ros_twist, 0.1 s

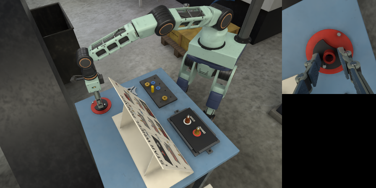R 644 -328 923, 2 -1 -100, -56 -83 0, 40. Base. Camera 961 246 1655, -49 -43 -76, -59 80 -7

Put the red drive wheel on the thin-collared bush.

twist: {linear: {x: 0.007, y: -0.001, z: -0.006}, angular: {x: 0.00, y: 0.00, z: 0.00}}
gripper: {position: 0.040}
cmd_vel: {linear: {x: 0.000, y: 0.000}, angular: {z: 0.00}}
